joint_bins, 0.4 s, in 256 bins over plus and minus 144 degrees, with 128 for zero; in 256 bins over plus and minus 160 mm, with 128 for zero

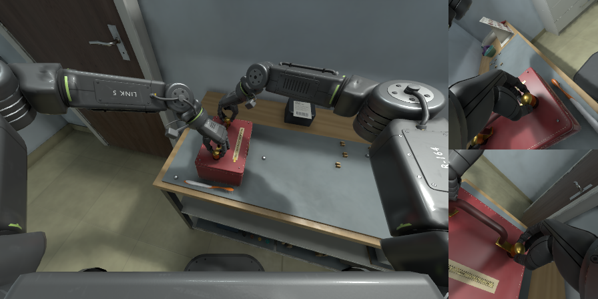R joints 93 24 -99 75 109 -49 -25, 594 -15 900, 0 -2 -100, 35 94 -2, 14, tips 12 26 104, 21 55 105, 4 50 103, -8 34 51, -17 33 46. L joints 108 33 -117 106 -50 43 128, 439 25 898, 1 1 -100, 21 98 1, 13, tips 12 -27 104, 21 -56 106, 4 -49 104, -8 -34 51, -17 -34 46. Torso joints 645. Base. Head 0 52. Camera 131 -1 1308, 61 0 -79, 0 -100 0

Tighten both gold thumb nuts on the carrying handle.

133 127 121 134 115 131 156 0 126 111 138 129 137 132 128 137 133 128 128 126 128 129 125 124 125 133 122 129 140 115 3 126 143 135 129 121 132 129 121 131 127 128 126 128 128 127 128 128 128 128 128 128
